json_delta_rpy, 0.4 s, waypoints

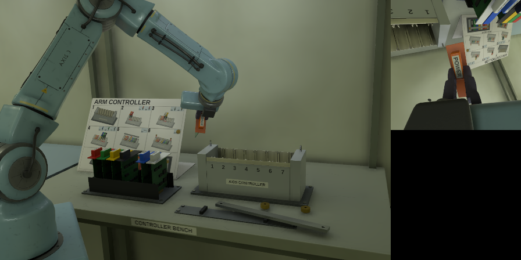R 577 194 261, 11 74 -66, -94 29 18, 13. Camera 124 -851 482, 36 90 -23, 92 -38 -5

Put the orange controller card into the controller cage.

{"arm": {"position": {"x": 30.2, "y": 22.6, "z": 18.3}, "rotation": {"roll": -26.4, "pitch": 11.3, "yaw": -9.6}, "grip": 0.00}}
